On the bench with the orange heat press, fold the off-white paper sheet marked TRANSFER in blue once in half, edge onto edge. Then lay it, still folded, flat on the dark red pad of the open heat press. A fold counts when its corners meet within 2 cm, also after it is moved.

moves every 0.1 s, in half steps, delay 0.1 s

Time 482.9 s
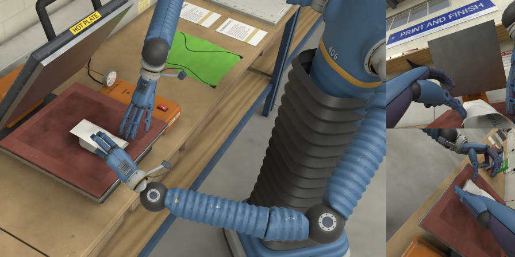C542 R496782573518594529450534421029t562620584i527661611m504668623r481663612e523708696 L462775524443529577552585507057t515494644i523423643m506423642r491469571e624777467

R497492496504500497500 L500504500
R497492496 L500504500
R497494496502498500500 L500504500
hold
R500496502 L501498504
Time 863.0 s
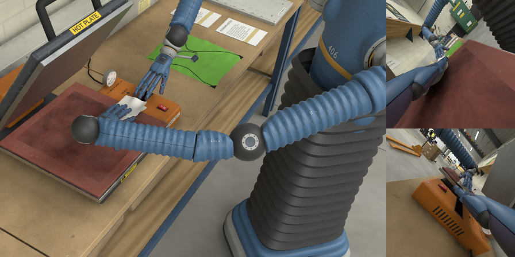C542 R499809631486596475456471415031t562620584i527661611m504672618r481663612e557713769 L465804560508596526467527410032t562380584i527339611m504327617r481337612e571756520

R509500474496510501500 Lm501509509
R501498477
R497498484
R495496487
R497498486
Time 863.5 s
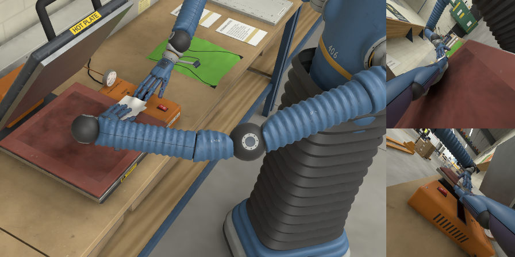C542 R499809626484595473451469418031t562620584i527661611m504672618r481663612e557723767 L465804560508596526467528410032t562380584i527339611m504327617r481337612e571756520

R497498486
R496498489 Lm501509510
R496496489
R495496487
R496494489 Lm501510510
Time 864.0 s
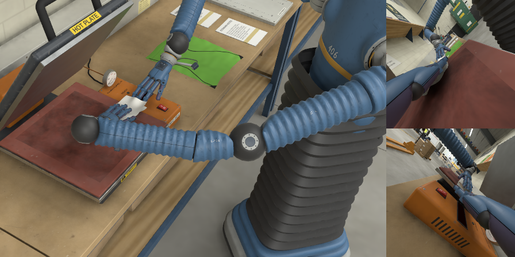C542 R497809622484595473452469418031t562620584i527661611m504672618r481663612e555723764 L465804560508596526467528410032t562380584i527339611m504327617r481337612e571756520

R498492490
R498490492
R499490494
R501488496 L504502499m501510510
R501486496
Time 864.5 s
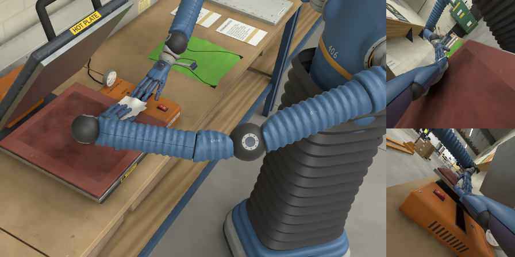C542 R496808621484595473451469418031t562620584i527661611m504672618r481663612e554723763 L465804560508596526467528410032t562380584i527339611m504327617r481337612e571756520

R502484498
R502486498
R501486496 Lm501510511
R501486494
R501486494
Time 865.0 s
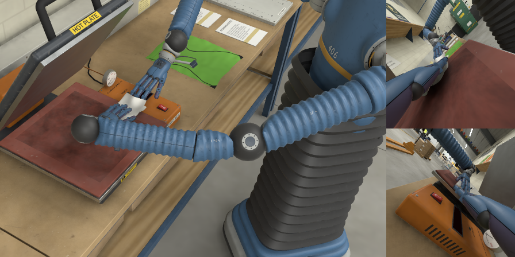C542 R496805620484595473451469418031t562620584i527661611m504672618r481663612e553721763 L465804560508596526467528410032t562380584i527339611m504327617r481337612e571755520

R499486494
R499486494 Lm500511511
R498488492m500501498
R498488492
R498488490
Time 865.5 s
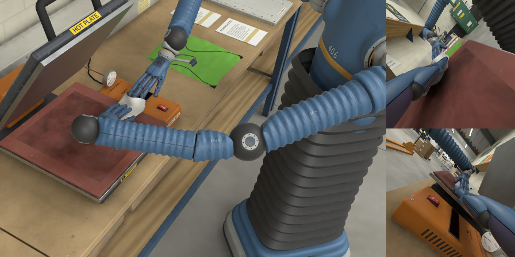C542 R495802619484595473451469418031t562620584i527661611m504672618r481662612e552719762 L465803560508596527467528410032t562380584i527339611m504328618r481337612e571755520

R498490490m500501499
R498492490r500501500
R498492488
R498492488m500500501r501500500e486490482
R498494488
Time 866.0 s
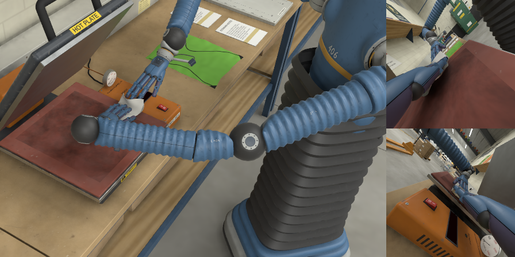C542 R494801616484595473451469418031t562620584i527661611m504673617r481663613e550718760 L465803560508596527467528410032t562380584i527339611m504328618r481337612e571755520

R498494488r501500499 Lm501510510
Rr501499500
Rr500499499
R502500498r500500498
Rr499506490
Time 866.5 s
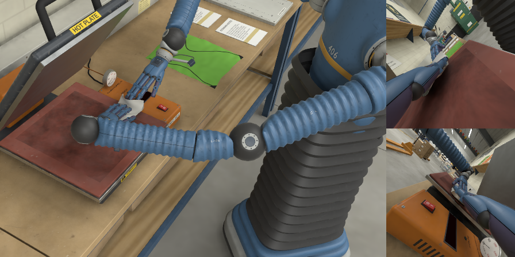C542 R493800615483595473452468419031t562620584i527661611m504672618r483658618e550718759 L465803560508596527467528410031t562380584i527339611m504328618r481337612e571755521

Rr498508488 Lm501509509
Rm499499500r498508487
Rr498506491
hold
Rr499503496
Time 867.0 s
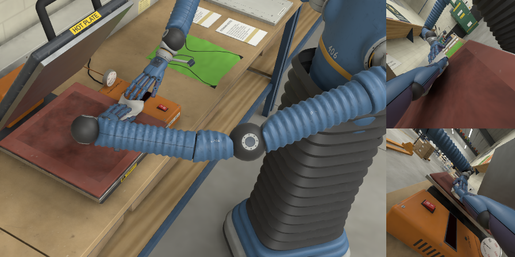C542 R493800615484595473452468418031t562620584i527661611m504673617r482667604e550718759 L465803560508596527467528410032t562380584i527339611m504328618r481337612e571756520

R502496498m500499501r499501498 Lm501509509
R501494496r499500501
R501494494r499499502
R500492492m500499501r499499503
R500492490r499497504
R500492490m500501500r499496506
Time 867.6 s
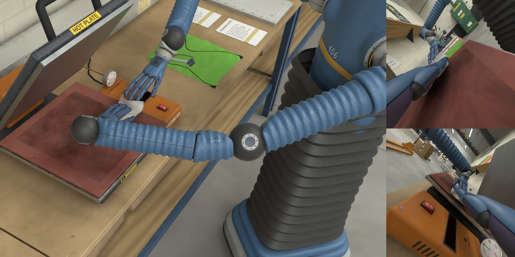C542 R493799614484595473452468418030t562620584i527661611m504670619r481667606e549717758 L465803560508596527468528410032t562380584i527339611m504328618r481337612e571755520

R500494490m500502499r499495507
R500496490m501503498r499495507 Lm501508509
R500500490m501502498r499495506
R500500490r499496505
R500500490m501501498
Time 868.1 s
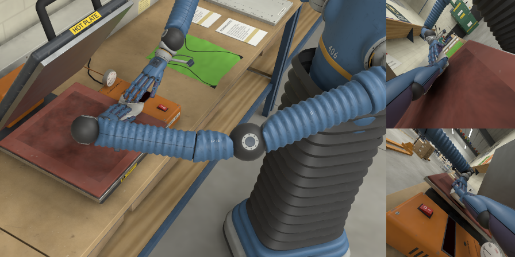C542 R492799612483595473452468418031t562620584i527661611m503673617r482662613e548718757 L465803560508596527468528410032t562380584i527339611m504328618r481337612e571755520

R500500492m501500499
R498500492
R498498492r498499501 Lm502508508
R500498492m502500500
Rr498500500
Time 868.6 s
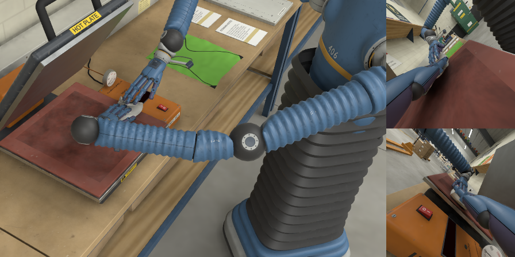C542 R491799610483595473452468418031t562620584i527661611m504672617r482661614e547718755 L465803560508596527468528410032t562380584i527339611m504328618r481337612e571755520

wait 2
Rr497500500
Rr497500499
R504494501 Lm502507507
R505492503
R505492505m501501499r497501499
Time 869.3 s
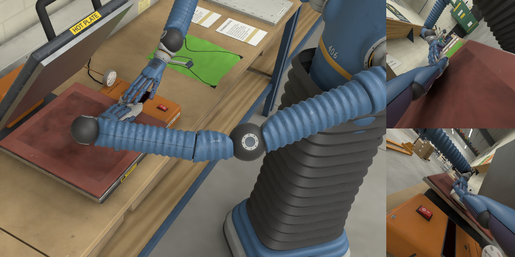C542 R492798611483595473452468418031t562620584i527661611m505672618r482662613e547717756 L465804560508596527468528410032t562380584i527339611m504328618r481337612e571756520

R507492505
R508492507r498501499
R506492507r499500499
R506492509m499500501r500500499
R506494509r502500500
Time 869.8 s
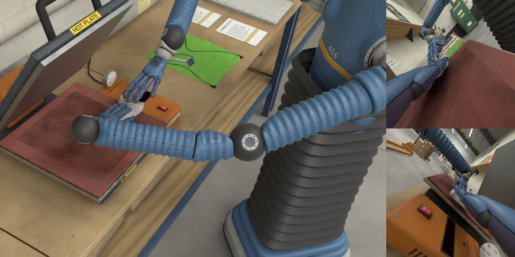C542 R493797613484595473452469418032t562620584i527661611m505673617r480662612e548716758 L465804560508596527468528410032t562380584i527339611m504328617r481337612e571756520

R506494509m499499501 Lm501508508
R508494509
R508496509
R508498511 Lm501508509
R508498511
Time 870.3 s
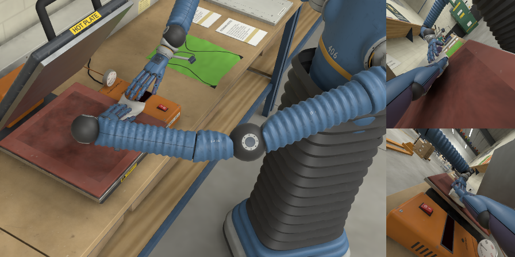C542 R494797615484595473452469418031t562620584i527661611m504672617r481663612e550716760 L465804560508596526467528410032t562380584i527339611m504328617r481337612e571756520

R508498511
R509500512
R509500512
R508500511
R508500511
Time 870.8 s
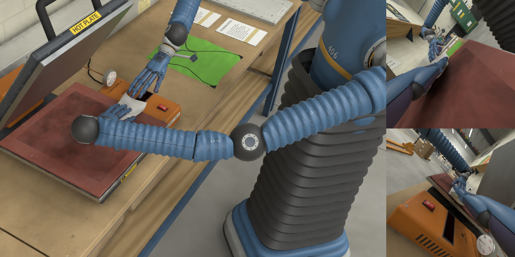C542 R496797619484595473452469418031t562620584i527661611m504672617r481663612e553716763 L465804560508596526467528410032t562380584i527339611m504327617r481337612e571756520

R511500512
R511500514
R511500514
R511500514
R511500514 Lm501509510
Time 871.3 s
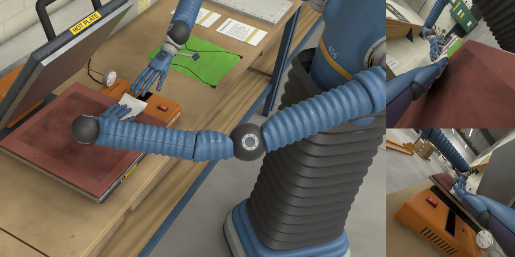C542 R498798623484595473452469418031t562620584i527661611m504672617r481663612e556716766 L465804560508596526467528410032t562380584i527339611m504327617r481337612e571756520

R514500518
R516498525
R517494531
R516488538 L504502501
R512490530
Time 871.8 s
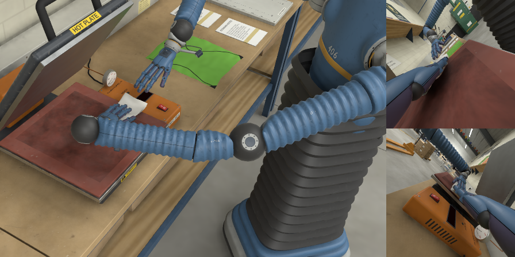C542 R501798631484595473452469418031t562620584i527661611m504672617r481663612e562715773 L465804560508596527467528410032t562380584i527339611m504327618r481337612e571756520

R509494514 Lm501509509
hold
hold
hold
hold
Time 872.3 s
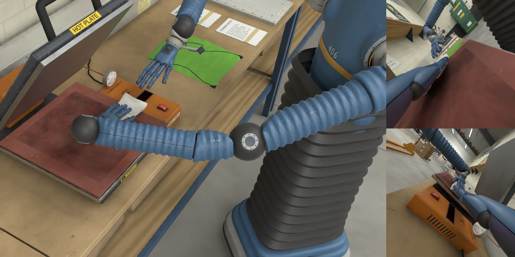C542 R502798633484595473451469418031t562620584i527661611m504672617r481663612e563714774 L465804560508596526467528410032t562380584i527339611m505328617r481337612e571755520

R502496500 L505500497
L505500493494498501500
L505500487494494501500
L506500480496492501500
L505502476496492501500m499509509
